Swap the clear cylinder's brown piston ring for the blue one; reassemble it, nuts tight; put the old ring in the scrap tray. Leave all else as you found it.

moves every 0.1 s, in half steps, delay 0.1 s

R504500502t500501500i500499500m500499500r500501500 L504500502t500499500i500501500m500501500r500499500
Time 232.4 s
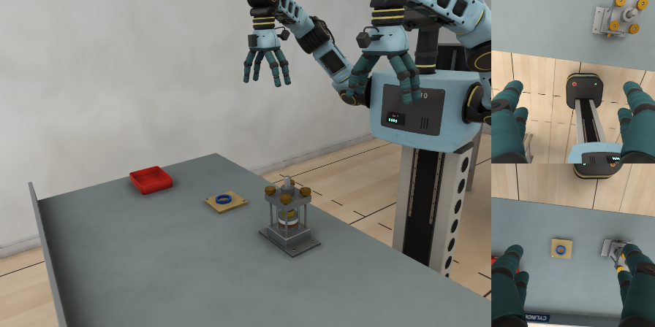C522 R513540512500600500564500423112t519434631i519566631m481566631r481434631e555516569 L570540442500600500436500577112t519566631i519434631m481434631r481566631e635521463

R504496502t500512500i500488500m500488500r500512500 L504498502t500488500i500512500m500512500r500488500
R504490502 L504492502e487498518
R504488502t500511500i500489500m500489500r500511500 L504490502t500489500i500511500m500511500r500489500e487496523
Rt500510499i500490499m500490499r500510499 L504490502t500489500i500511500m500511500r500489500
Rt500511500i500490500m500490500r500510500 Lt500489500i500511500m500511500r500489500
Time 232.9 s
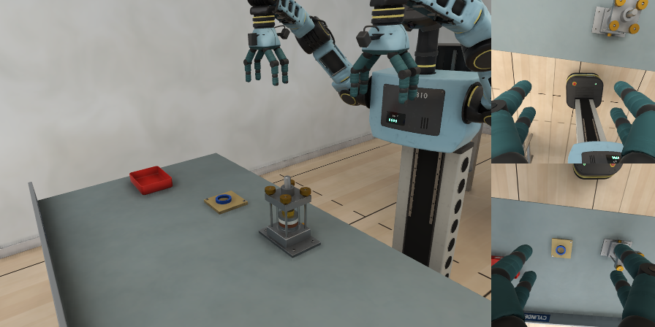C522 R513539512500600500564500423093t519446631i519555632m481555632r481445632e555516568 L570539442500600500436500577093t519554631i519445631m481445631r481555631e634521465

Rt500511500i500489500m500489500r500511500 Lt500489500i500511500m500511500r500489500
Rt500512500i500489500m500489500r500511500 Lt500489500i500511500m500511500r500489500
Rt500512500i500489500m500489500r500511500 Lt500489500i500511500m500511500r500489500
Rt500512500i500489500m500489500r500511500 Lt500489500i500511500m500511500r500489500
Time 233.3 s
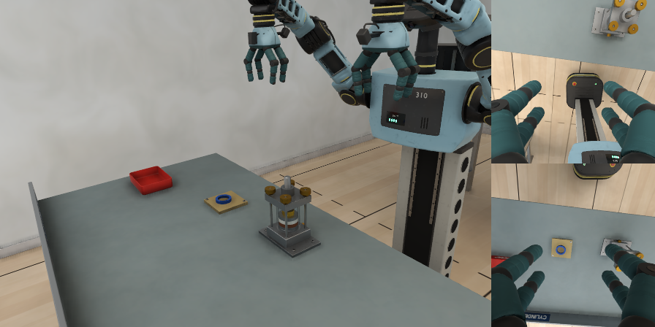C522 R513539512500600500564500423069t519459631i519543631m481543631r481457631e555516568 L570539442500600500436500577069t519542631i519457631m481457631r481543631e633520466

Rt500512500i500489500m500489500r500511500 Lt500488500i500511500m500511500r500489500
Rt500505500i500488500m500488500r500512500 L507500503t500495500i500512500m500512500r500488500
R505498504t500505500i500495500m500495500r500505500 Lt500494500i500505500m500505500r500495500
Ri500494500m500494500r500506500 L507500503i500506499m500506499r500494499
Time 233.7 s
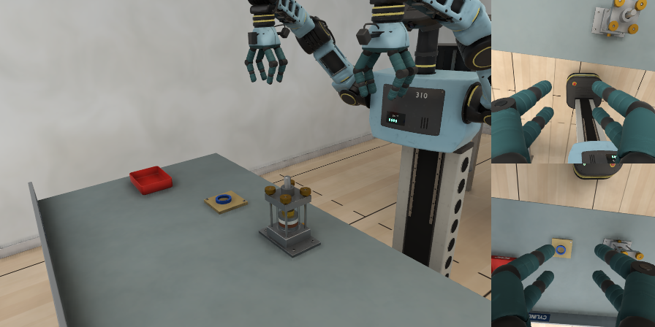C522 R513539513500600500564500423043t519472631i519531632m481531632r481469632e555516568 L570539442500600500436500577043t519529632i519469632m481469632r481531632e633520466

Rt500505499i500495499m500495499r500505499 Lt500495499i500506499m500506499r500494499
Rt500510497i500485496m500485496r500515496 Lt500489497i500516496m500516496r500484496
Rt500501500i500498500m500498500r500502500 Lt500499500i500501500m500501500r500499500
Rt500498500
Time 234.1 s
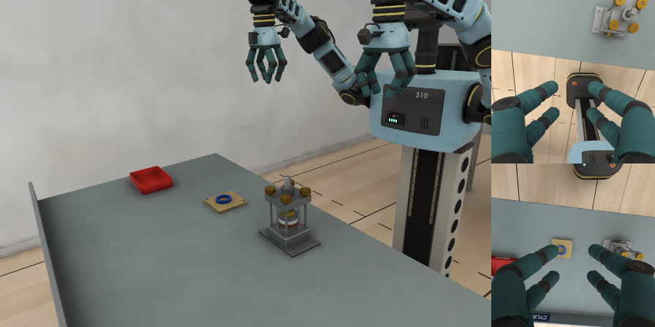C522 R513539513500600500564500423030t519477630i519524631m481524631r481476631e556516568 L570539442500600500436500577029t519523631i519477631m481477631r481523631e634520465

Rt500495501 Lt500505501
R504492502e495498497 L504492502e496494500
R504476502i500502500m500502500r500498500e495482497 L504476502e496480500
R504458502e495464496 L504458502e496464500
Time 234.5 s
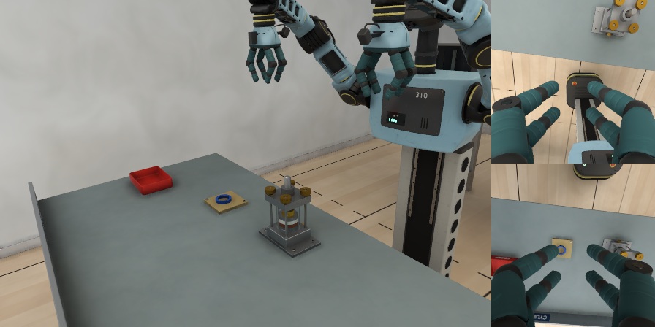C522 R513538513500600500564500423032t519476631i519524631m481524631r481476631e555516568 L570538442500600500436500577033t519524631i519475631m481475631r481525631e634519465

R504442502e499454488 L504442502e488454506
R504432502e501450485 L504434502e483452512
R504434502e501448485 L504434502e484450510
R503438499e501448489 L503438504e490448506
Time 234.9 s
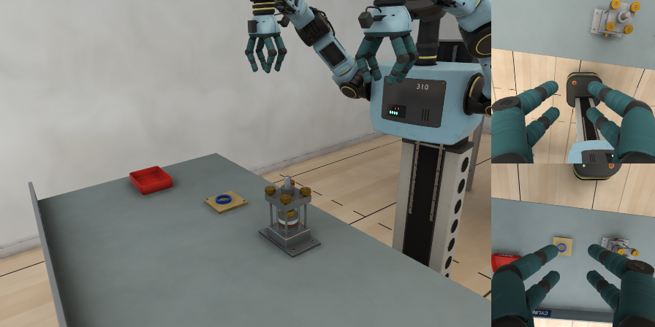C522 R513530513500600500564500423034t519475631i519525631m481525631r481475631e555509568 L570530442500600500436500577033t519525631i519475631m481475631r481525631e633512466

R504442502e499446493 L504442502e496448500
R504444502e498446495 L504444502e496448500
R504442502e498448495 L504444500e496448500
R504448502e497446501 L504450502e501446494
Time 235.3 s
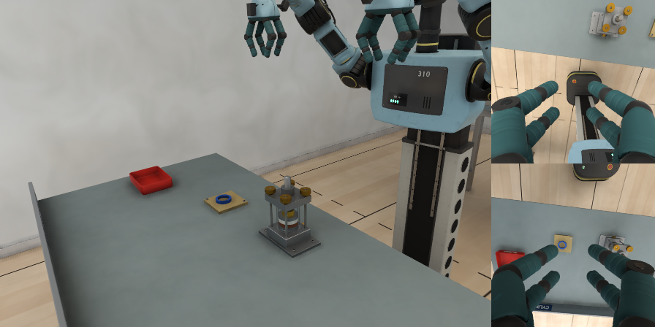C522 R513520513500600500564500423034t519475631i519525631m481525631r481475631e555499567 L570520442500600500436500577033t519525631i519475631m481475631r481525631e633503467

R504462502e497450507 L504462502e511448487
R504478502
hold
hold
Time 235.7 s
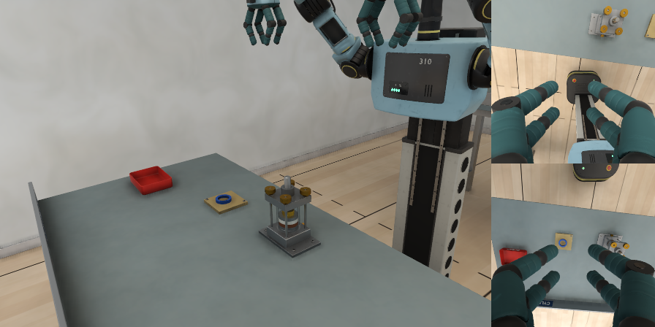C522 R513513513500600500564500423034t519475631i519525631m481525631r481475631e555491568 L570513442500600500436500577033t519525631i519475631m481475631r481525631e634494465

hold
hold
L504504502500498500500
L503520499502490496500
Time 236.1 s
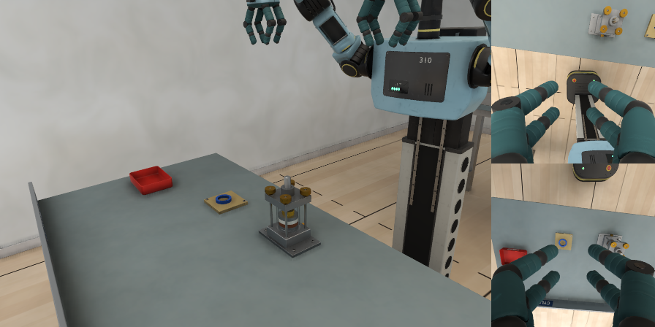C522 R513513513500600500564500423034t519475631i519525631m481525631r481475631e555490569 L570513442500600500436500577033t519525631i519475631m481475631r481525631e634494465

L503550495504478491500e495520478
L502586492506464483500e495536460
L502618492506450478500e498550444
L505640498503438475500e502562432
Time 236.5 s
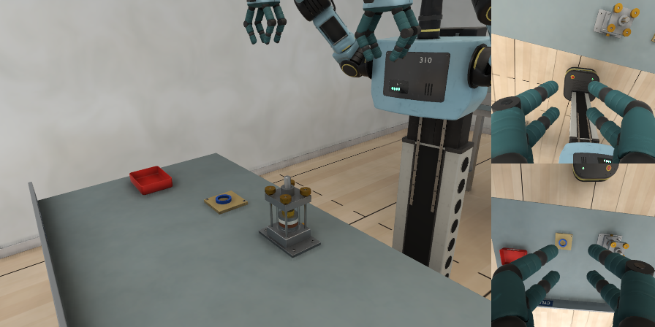C522 R513513513500600500564500423034t519475631i519525631m481525631r481475631e555490569 L570522441506600503426503567033t519525631i519475631m481475631r481525631e635496462

L511652505498430477500e509574425
L515652514492422480500e515586423
L521642521487418489500e522594422
L523626522483414498500e531598426
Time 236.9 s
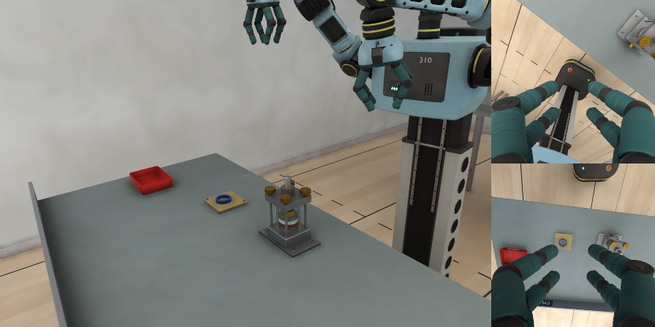C522 R513513513500600500564500423034t519475631i519525631m481525631r481475631e555490569 L571547442517598506407514533033t519525631i519475631m481475631r481525631e636507450

L523604522481414507500e540596435
L522582519482416514500e542590445
L522562515484422519500e544580455
L519542511488430521500e539566465
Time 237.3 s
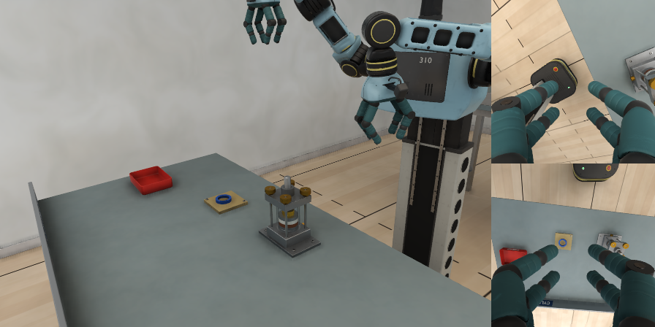C522 R513513513500600500564500423034t519475631i519525631m481525631r481475631e555490569 L575565445511599503402512485033t519525631i519475631m481475631r481525631e643522439

L514528507491444518500e534550476
L509516504496460513500e525532485
L507508503498476508500e515520492
L504502502
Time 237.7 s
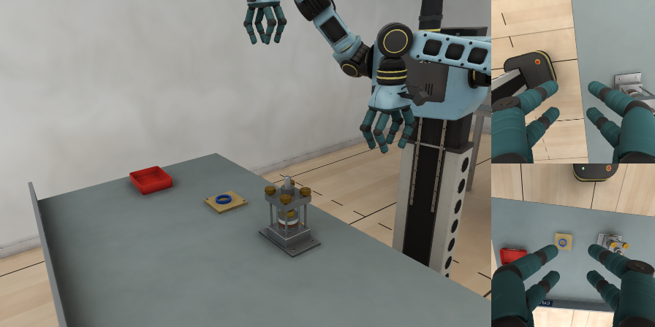C522 R513513513500600500564500423034t519475631i519525631m481525631r481475631e555490569 L576569446501600500410501456033t519525631i519475631m481475631r481525631e649531434

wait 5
L501498503
hold
hold
hold
R504502502 L502498501
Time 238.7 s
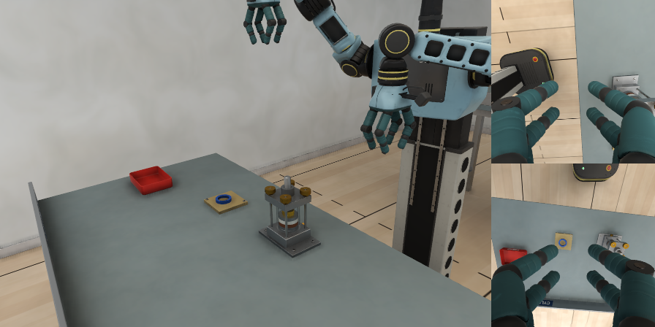C522 R513513513500600500564500423034t519475631i519525631m481525631r481475631e555490569 L576570446500600500412500453033t519525631i519475631m481475631r481525631e650533433

R504522497504492497500
R505564489511474492500e475528492
R512620479519450484500e453550491
R525668470521424479500e434576495
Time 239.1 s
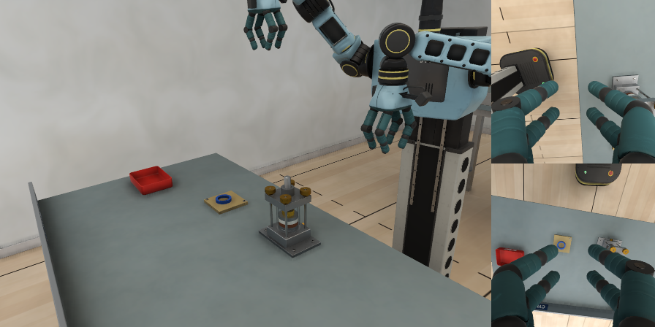C522 R514519512502600504570501429034t519475631i519525631m481525631r481475631e554491568 L577570446500600500412500453033t519525631i519475631m481475631r481525631e650533433

R545696466518402476500e421600498
R561698469509384477500e418618509
R572678475494378484500e422628520
R574644480482382491500e433630530
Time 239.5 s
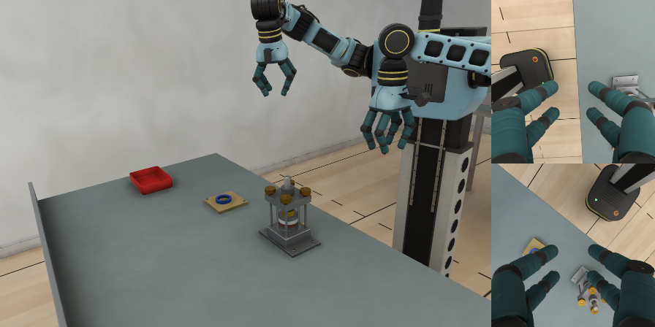C522 R521550506509598518597495477034t519475631i519525631m481525631r481475631e542505568 L576570446500600500412500453033t519525631i519475631m481475631r481525631e650533433

R565604485472394498500e447622537
R550568488468414502500e462606537
R533540491471436506500e475582533
R520520496478460505500e486554524
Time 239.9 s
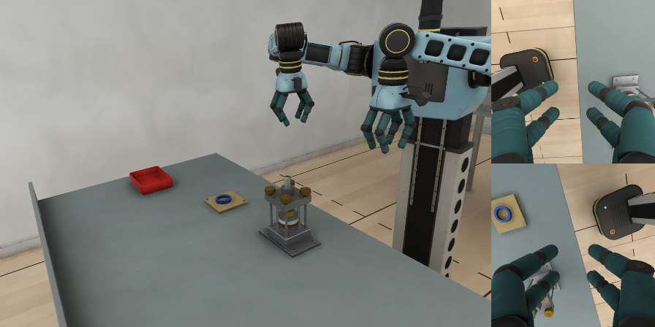C522 R530568503502600507594495535034t519475631i519525631m481525631r481475631e532525574 L576570446500600500412500453033t519525631i519475631m481475631r481525631e650532433

hold
hold
hold
hold
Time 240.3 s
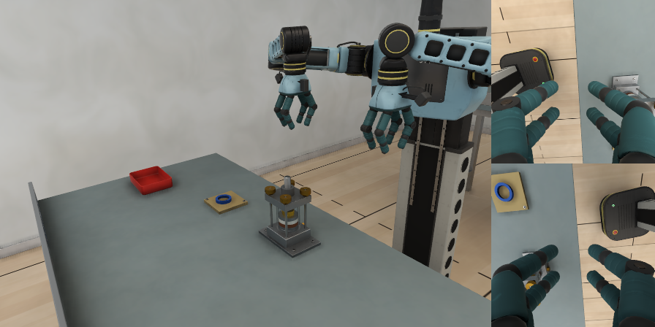C522 R532570503500600500588500547034t519475631i519525631m481525631r481475631e530532577 L576570446500600500412500453033t519525631i519475631m481475631r481525631e650533433

B501500500
B507503497
B518508492
B529512487
B538515483
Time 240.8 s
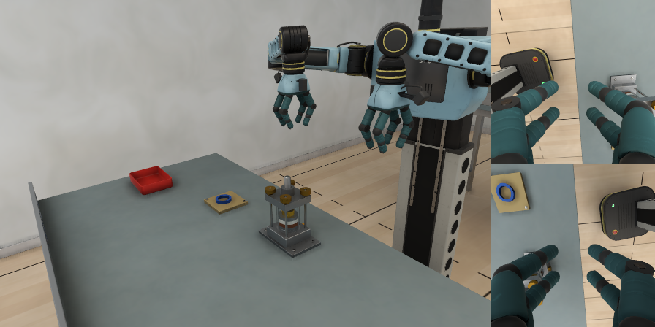C522 R530569502500600499589500546034t519475631i519525631m481525631r481475631e529532575 L574569445500600500411500454033t519525631i519475631m481475631r481525631e647533430

B543518480
B545519479
B543518480
B538515483
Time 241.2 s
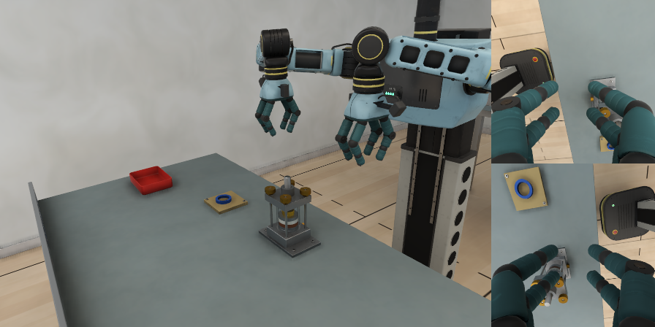C522 R517570490501600500591499540034t519475631i519525631m481525631r481475631e521532565 L557570430500600500409500459033t519525631i519475631m481475631r481525631e630533413

B530512487
B520508491
B509504496
hold
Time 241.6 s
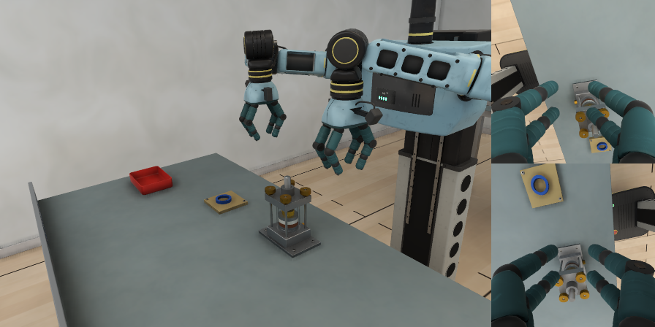C522 R507570482501600500593499537034t519475631i519525631m481525631r481475631e515532558 L545570421500600500407500463033t519525631i519475631m481475631r481525631e617533401

hold
hold
hold
hold
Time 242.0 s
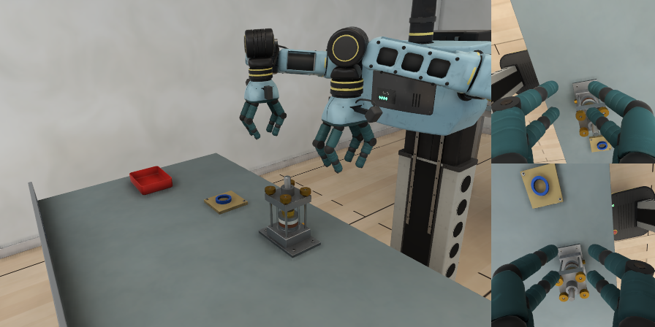C522 R508569483500600500593500537034t519475631i519525631m481525631r481475631e514532557 L546569422500600500407500463033t519525631i519475631m481475631r481525631e617533400

hold
hold
hold
hold
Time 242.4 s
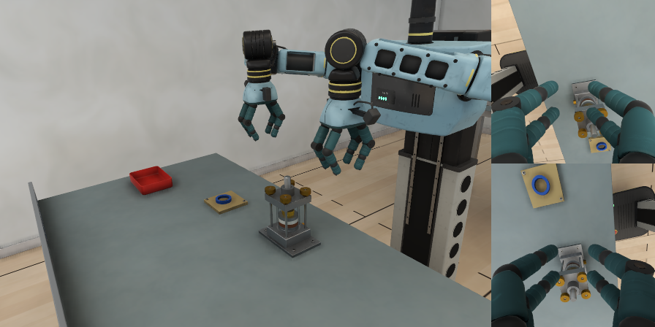C522 R507570482500600500593500536034t519475631i519525631m481525631r481475631e514532557 L545570421500600500407500463033t519525631i519475631m481475631r481525631e617533400

hold
hold
R503508490 L497508510
R502518477 L490518522
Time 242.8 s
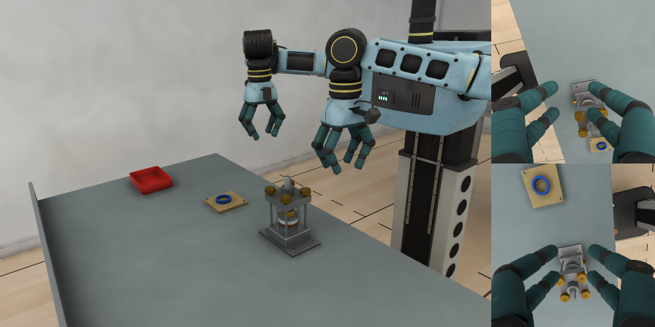C522 R507570483500600500593500536034t519475631i519525631m481525631r481475631e514532557 L545570422500600500407500463033t519525631i519475631m481475631r481525631e617533400

R504532455 L480532537
R502546436 L471546551
R503558419 L463560562
R503564410499498502500 L459566571
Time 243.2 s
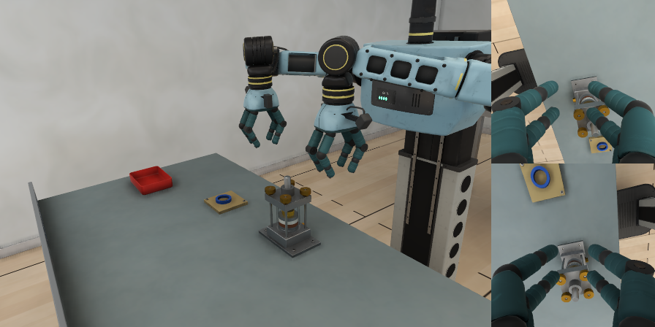C522 R508574476501600500593499536034t519475631i519525631m481525631r481475631e515533551 L542574426500600500407500463033t519525631i519475631m481475631r481525631e613534402

R505564411 L461566572
R504558418 L464558567
R504548436 L472548553
R505534453 L481534540
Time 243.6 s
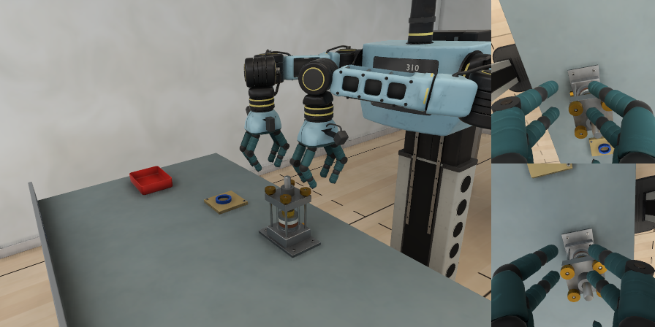C522 R508585462501600501593499537034t519475631i519525631m481525631r481475631e518537537 L535585437501600500407501463033t519525631i519475631m481475631r481525631e605538407

R504520473 L491520524
L496508513
R502502496
hold
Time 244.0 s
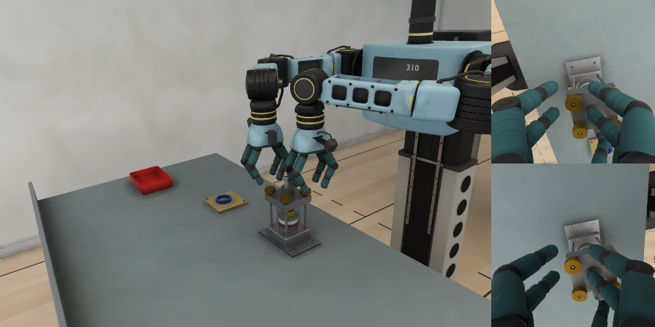C522 R508589456500600500593500537034t519475631i519525631m481525631r481475631e520539532 L533589442500600500407500463033t519525631i519475631m481475631r481525631e602540410

hold
hold
R501512503t500501500i500497499m500497499r500503499 L502512501500498500500t500498499i500504499m500504499r500496499
R501524503t500504499i500491498m500491498r500509498 L502524501t500495499i500509498m500509498r500491498
R501534503t500501500i500497499m500497499r500503499 L502534501t500499500i500503500m500503500r500497500
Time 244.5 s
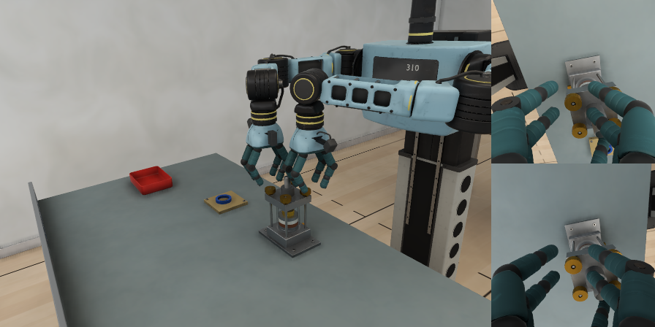C522 R508590456500600500593500537034t519475631i519525631m481525631r481475631e520539531 L532590443500600500407500463033t519524631i519475631m481475631r481525631e602540410

R501534503500498500500t500504500i500494499m500494499r500506499 L502534501t500496500i500506499m500506499r500494499
R501524503t500503501i500497501m500497501r500503501 L502524501500498500500t500497501i500503501m500503501r500498501
R502512501500496500500 L502512501499496502500r500497501
R502504501500494500500t500504501i500498501m500502501r500497501 L502504501499494502500t500496501i500502501m500498501r500502501
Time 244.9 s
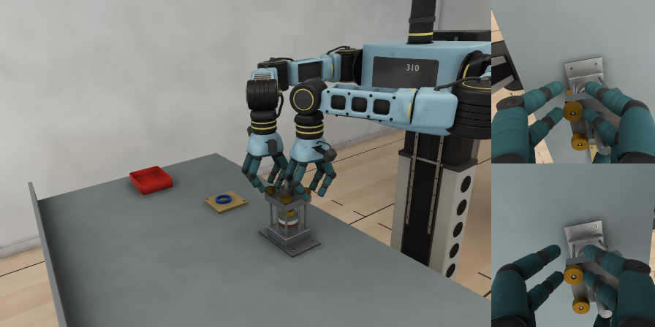C522 R508595456500600500593500538023t519479631i519519630m481520630r481481630e520541532 L532595443500600500407500462022t519520630i519482630m481481630r481519630e602543410

R500502500500486500500t500501500i500501500m500499500r500501500 L504502502500488500500t500499500i500501500m500502500r500498500
R495500497500450500500t500503498i500496498m500494498r500506498 L507500503500454500500t500497499i500505498m500507498r500493498
R490500493500410500500t500505497i500491496m500488496r500512496 L514500509500416500500t500494497i500510496m500513496r500487496
R488498488500378500500t500507497i500489496m500486495r500513495 L515500514500386500500i500510496m500513495r500487495
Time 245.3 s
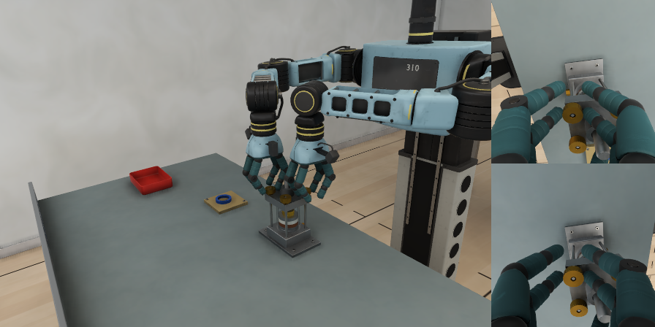C522 R508596455500600500588500547019t519482631i519517630m481520631r481481631e520542531 L533596443500600500411500454017t519517631i519484631m481480631r481519631e602543410

R488498483499364502500t500505499 L516498519500374500500
R491498482497360501500r500512496 L513498519500368500500
R496498480497358501500 L508498521500368500500r500489496
R501498480498356499500 L505498522500368500500
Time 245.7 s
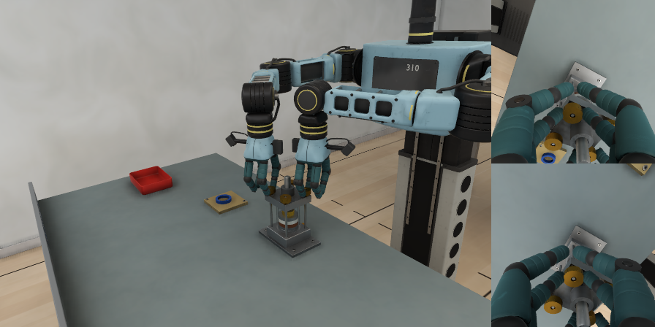C522 R505596453500600500536500593003t519488628i519507627m481519631r481482630e522541528 L535596445500600500459500409002t519512628i519493627m481481631r481518631e603544409

R505498480499356502500m500488496 L500498522500368500500
R510498480499356502500 L497498521500366500500
R512498484499372502500 L493498519500380500500i500499500m500512496
R504498495500450500500t500497500i500503501m500491497r500508497 L498498508500454500500t500502500i500496501m500509497r500492497
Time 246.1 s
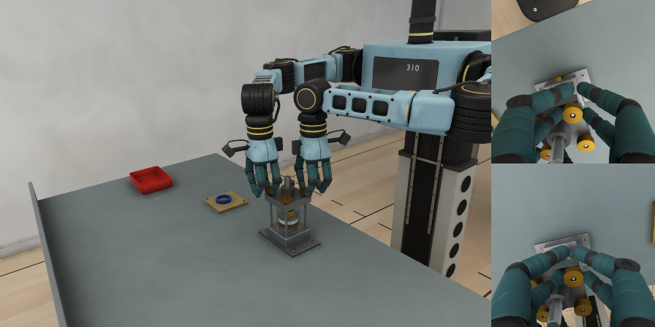C522 R506596449500600500457500590002t519489629i519507627m481519631r481482630e524541524 L535596448500600499532499405002t519512628i519494627m481481631r481518631e601544411

R497498507500540500500t500493501i500510503m500498499r500502499 L504500495502538501500t500506502i500490503m500502499r500498499
R494498517500608500500t500491502i500514504m500502500r500498500 L507500486502600501500t500509502i500487504m500498500r500502500
R495498524500640500500m500503501r500497501 L505498480500630500500t500508502i500489503m500497500r500503500
R499498526500650500500t500496502 L503498479500640500500
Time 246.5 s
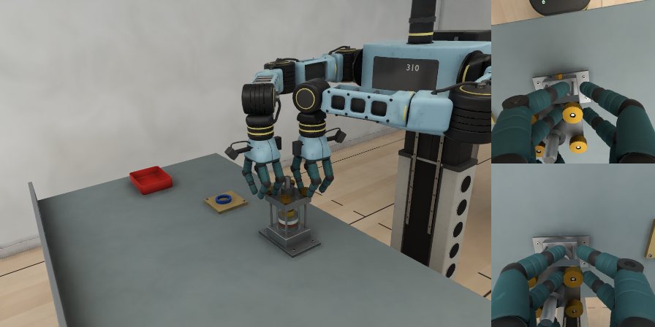C522 R505596449500600500456500590015t519483629i519513629m481519630r481481630e524541524 L535596448500600500533500406014t519517630i519486629m481481631r481519631e601545411

R503500526500652500500 L499498479500642500500i500496501
R508500524500654500500 L494500480500642500500
R514500522500654500500 L491500482500642500500
R519498520500654500500 L487498485499644502500
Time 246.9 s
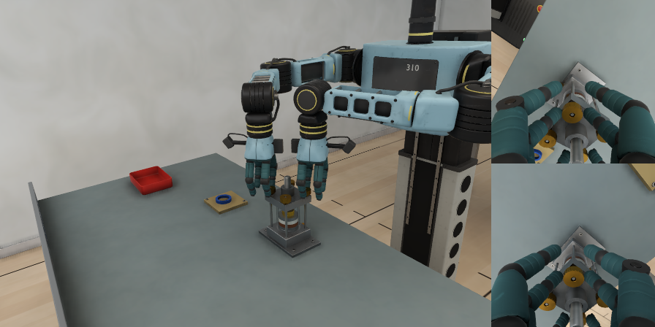C522 R505596453500600500538500592025t519479631i519520631m481522631r481479631e521541528 L534596445500600500456500410025t519521631i519479631m481479631r481521631e602544410

R519498516500638500500t500505500i500496501m500494500r500505500 L487498489499628502500t500496500i500504500m500504500r500496500
R509498509501558498500 L495498497499554502500
R496498498501464498500 L507500503500466500500i500505500
R489500490500394500500t500502499i500497499m500495498r500504498 L515500511500402500500t500501500i500501500m500501500r500499500
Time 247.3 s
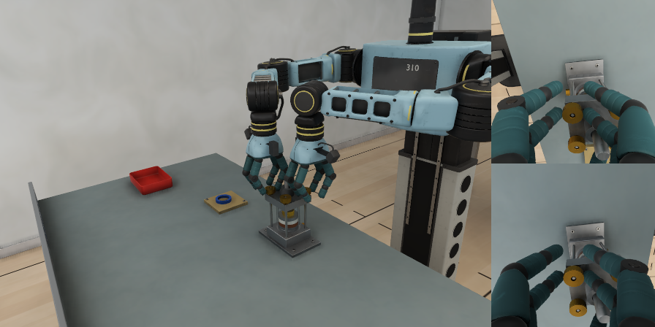C522 R508596455500600500590500543020t519482631i519518631m481519632r481481631e520542532 L532596443500600500410500457021t519519631i519481631m481480631r481519631e602544410

R487500485500362500500t500501500i500499500m500496499r500503500 L517500515500370500500t500498499i500505498m500506498r500495498e501498498
R489500481500350500500r500503499 L515498520500360500500t500495498i500509496m500511496r500490496
R492498480499346502500m500495499r500504499 L512498521500358500500t500493498i500511496m500513496r500487496
R497498479499346502500r500504499 L507498523500358500500i500508497r500488496
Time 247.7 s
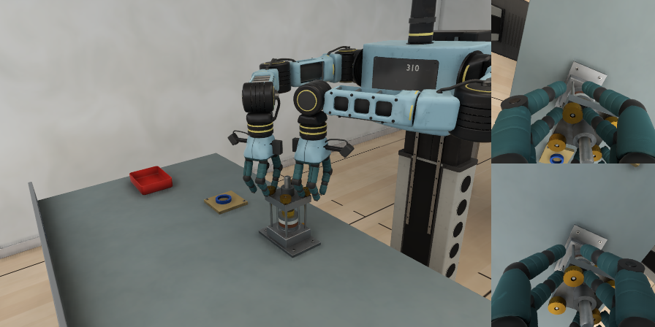C522 R506596453501600500544500590016t519484631i519516631m481519632r481482632e521542528 L535596445500600500451500413014t519516630i519486630m481481631r481518631e603544409

R504498478499346502500m500494498r500505499 L502498523500356500500m500512496
R508498479499346502500m500493498 L498498523500356500500
R510498483498362499500t500495500i500505500m500498498r500500499 L495498520500372500500
R505500494498442499500m500499498r500499499 L498498508500446500500t500502500i500497501m500509497r500492497
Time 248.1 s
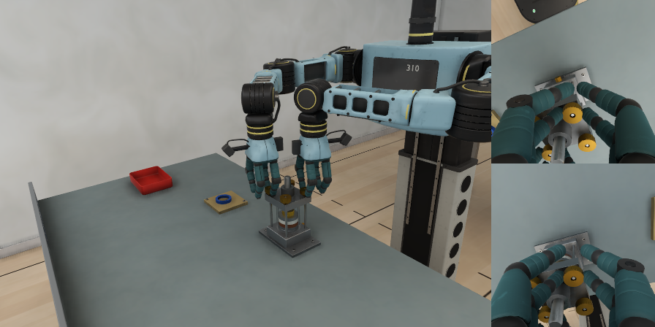C522 R506596449500600500460500591016t519484631i519516631m481519632r481482632e524541524 L535596448500600500530500405002t519512629i519494627m481481631r481518630e601544410

R499500506500536500500 L504498497500534500500t500506501i500490503m500502499r500498499
R494500517500606500500m500500499r500500499 L507498486500598500500t500509502i500486504m500498500r500503500
R496498522500638500500r500500499 L507498481500630500500t500508502
R499498526500650500500 L503500479500640500500i500492502m500498501r500503501
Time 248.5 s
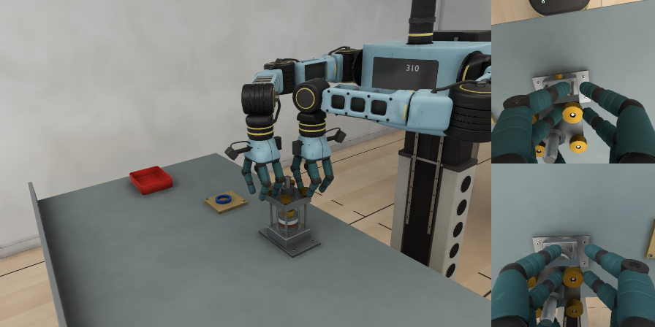C522 R505596449500600500456500590025t519479631i519521631m481519630r481480631e524541524 L535596448500600500533500406013t519516629i519487629m481481631r481519630e601544411

R503498526500652500500r500499500 L499500479500642500500t500502501
R510498525500654500500m500499500 L494500480500642500500m500499500
R514498522500654500500m500501501 L491498482500642500500
R517498519501654498500 L487498485500644500500m500500499
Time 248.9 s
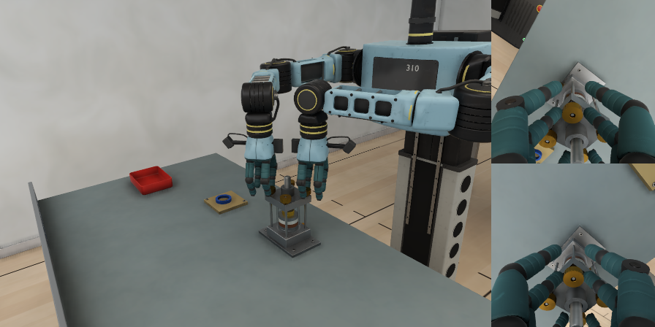C522 R505596453500600499538501592026t519479631i519521631m481520630r481480631e521542529 L535596445500600500456500410025t519521631i519479631m481479631r481522631e603544409

R519500516501638498500t500505500i500495500r500504501 L485498489500630500500t500495500i500505500m500505500r500494500
R510500507501558498500m500501500 L495498496499554502500
R496500498500464500500r500504500 L507498503499466502500
R488498492500394500500t500503499i500495499m500494499r500504499 L515500511499400502500t500499499i500502499m500503499r500497499
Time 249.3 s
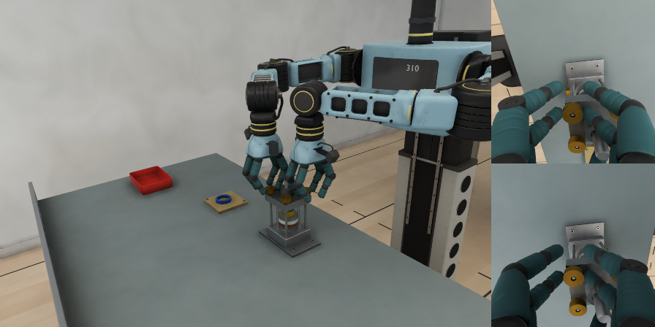C522 R508596455500600499590500544020t519483631i519518631m481521631r481481631e520542532 L532596443500600500409501458020t519518631i519482631m481480631r481519632e602543410

R487498485500362500500t500505498i500491497m500488497r500508497 L517500515500370500500t500497498i500506498m500508497r500492497
R491498482500350500500t500500499i500499500m500494500r500502500 L515500520500360500500t500499500i500501500m500504499r500497499
R494498480499348502500t500499500m500495500r500503499 L512500521500358500500i500499501m500505500r500497499
R500498478499346502500i500504501m500495500 L507498523500358500500i500498501r500497499
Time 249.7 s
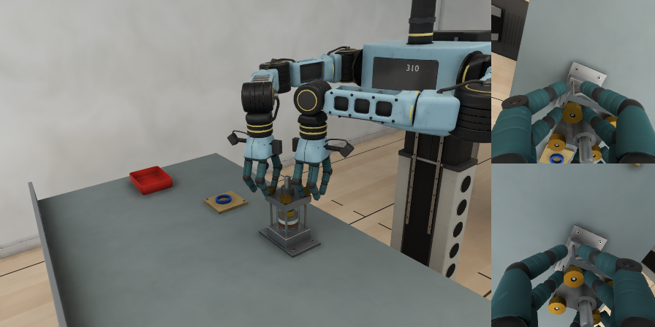C522 R505596453501600500544500590009t519487630i519512630m481519631r481482631e521542529 L534596445500600500451500413012t519515630i519486630m481481631r481518631e603544409

R504498478499346502500t500499501m500494499r500504499 L502498523500356500500m500506499r500496499e489496510
R509500477499346502500m500494499r500505499 L498500523500356500500r500495499
R511500481499362502500t500494501i500506500m500499499r500500499 L495500520500370500500t500505500i500494500m500501498r500500499
R507500495499440502500 L498500508500444500500
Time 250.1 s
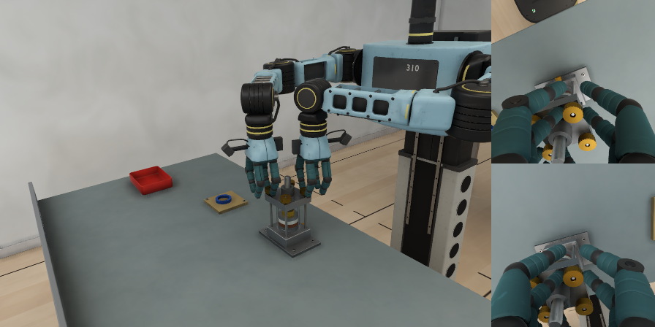C522 R505596449500600500460500592015t519484631i519516631m481519632r481481632e524541524 L535596448500600499530499404015t519516631i519485631m481481632r481519632e601544410

R499500506500530500500t500495500m500500498r500499499 L504500495500528500500t500505500m500500498r500501498
R494498517498600499500 L507498486500592500500r500501499
R494498522498630499500m500500499 L507498481500622500500m500500499
R500498524500642500500r500499500 L504498482501632498500r500501501
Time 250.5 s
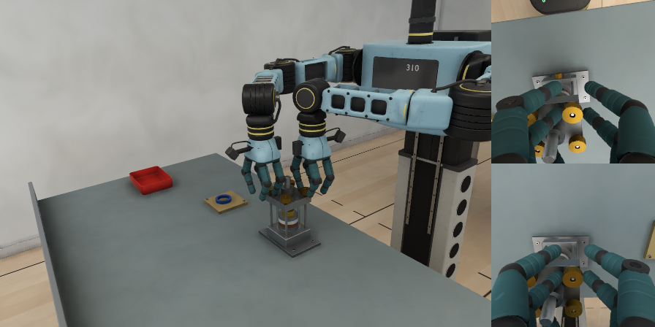C522 R506596449500600500454500589026t519479631i519521631m481519631r481480631e524541524 L535596448500600499536499407025t519521631i519479631m481480630r481519630e601544411

R503498526500644500500m500501500 L501498480501634498500r500501501
R508498524500646500500 L496498480500634500500m500501500
R512498521500646500500 L493500481500636500500m500500501
R516500519501646498500 L489500486500636500500
